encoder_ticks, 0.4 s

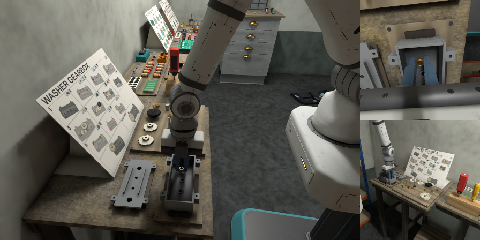R joints -16 39 120 0 21 -79, 498 125 31, 1 0 -100, -100 -8 -1, 12. Torso joints 541. Base. Camera 429 581 517, 13 -81 -57, -99 -17 1
1866,2490,3408,2048,2285,1153,12,541,0,0,2048

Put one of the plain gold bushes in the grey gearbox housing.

1874,2498,3413,2055,2277,1139,8,541,0,0,2048
